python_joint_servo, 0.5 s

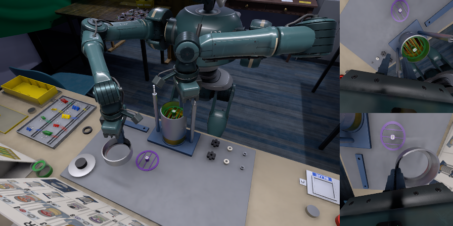R joints 106 24 -113 76 -72 78 -61, 548 -134 127, 1 0 -100, 95 31 0, 3. L joints 121 23 -105 97 -62 85 17, 427 57 244, 0 0 -100, -79 -61 1, 32. Torso joints 347. Base. Camera 859 208 672, -64 -30 -70, -41 91 -2
right.servo_j([1.844, 0.412, -1.977, 1.323, -1.256, 1.356, -1.061])
right.gripper.move(0.003)
left.servo_j([2.106, 0.399, -1.826, 1.690, -1.082, 1.489, 0.293])
left.gripper.move(0.032)
torso.move(0.347)
base.move(0.000, 0.000, 0.000)

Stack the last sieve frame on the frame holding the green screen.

right.servo_j([2.017, 0.410, -1.875, 1.587, -1.159, 1.450, -0.797])
right.gripper.move(0.000)
left.servo_j([2.109, 0.661, -1.940, 1.862, -1.174, 1.441, 0.529])
